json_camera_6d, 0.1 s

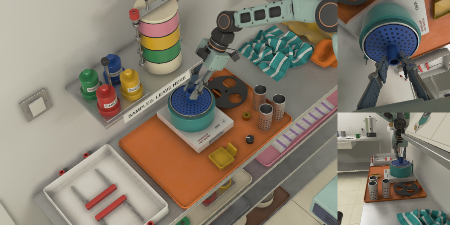R 80 -76 1715, -40 73 55, 44 68 -59, 30. Base. Camera 1474, -7 -62 -78
{"arm": {"position": [0.080, -0.076, 1.715], "rotation": [0.807, -0.005, 0.591, 0.436, 0.681, -0.588], "gripper": 0.030}, "base": [0.000, 0.000, 0.000]}

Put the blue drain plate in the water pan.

{"arm": {"position": [0.080, -0.074, 1.718], "rotation": [0.807, -0.006, 0.591, 0.436, 0.681, -0.588], "gripper": 0.025}, "base": [0.000, 0.000, 0.000]}
